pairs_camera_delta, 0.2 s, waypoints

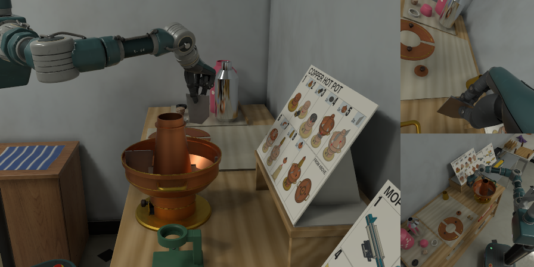R -9 -108 1268, 3 93 38, 52 -34 78, 0, tips 15 38 124, 25 50 126, 6 53 124, -10 43 56, -22 42 51. Base. Camera 623, -1 -94 -34

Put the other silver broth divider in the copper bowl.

position x=+17 y=-2 z=-40 rotation rx=-0.1 ry=-9.4 rz=-3.3 grip=+1 thumb thumb_x=+3 thumb_y=+17 thumb_z=-6 index index_x=-3 index_y=-9 index_z=-4 middle middle_x=+0 middle_y=-6 middle_z=-3 ring ring_x=+0 ring_y=+0 ring_z=+0 little little_x=+0 little_y=+0 little_z=+0 | base forward=+0 left=+0 turn_left=+0.0
